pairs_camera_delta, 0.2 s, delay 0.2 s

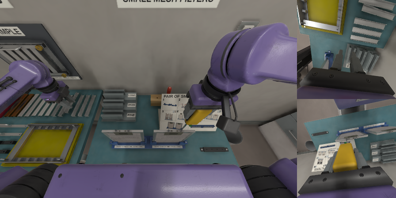R 155 50 332, 0 57 82, -100 1 -1, 46. L -414 24 521, 0 58 82, 0 -82 58, 26. Base. Head 0 55. Camera 1452, 0 -58 -82

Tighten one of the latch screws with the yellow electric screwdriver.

R: position x=+0 y=+4 z=+5 rotation rx=-0.4 ry=+0.1 rz=+0.0 grip=-10 | L: position x=-1 y=+0 z=+1 | base forward=+0 left=+0 turn_left=+0.0 | head pan=-0.1 tilt=+0.0
